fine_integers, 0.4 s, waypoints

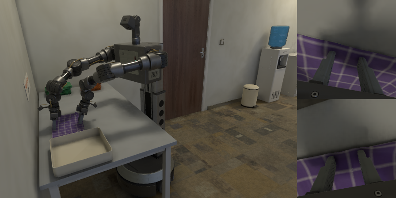R 688 -174 797, 14 -6 -99, -35 -94 0, 39. L 528 -115 799, 35 -13 -93, 35 94 0, 40. Base. Camera 1080 1162 1454, -66 -67 -36, -71 71 -2
68804,-17441,79710,30537,-5522,2358,3942,52832,-11540,79870,4950,27174,-983,3978,0,0,0

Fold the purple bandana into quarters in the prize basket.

68951,-17462,79128,30506,-5647,2373,3942,52938,-11561,79476,4913,27204,-1057,3978,-1,0,0
